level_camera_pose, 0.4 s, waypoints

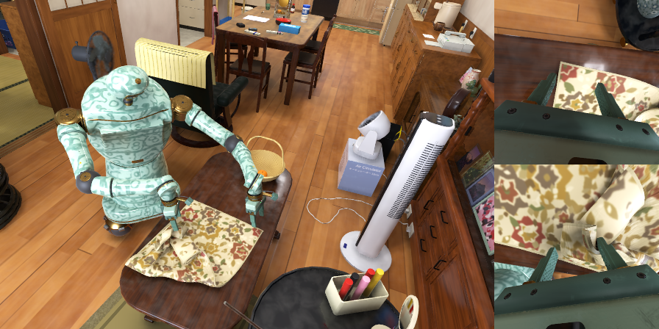R -220 1027 867, 16 99 0, 5 -1 -100, 70. L 137 1019 900, 18 97 -14, -46 -4 -89, 70. Camera 1598, 5 62 78, 100 -9 0
R445757467516599500505499400070 L534755475518597486454496411070

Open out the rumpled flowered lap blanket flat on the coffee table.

R450754507535593507526497403070
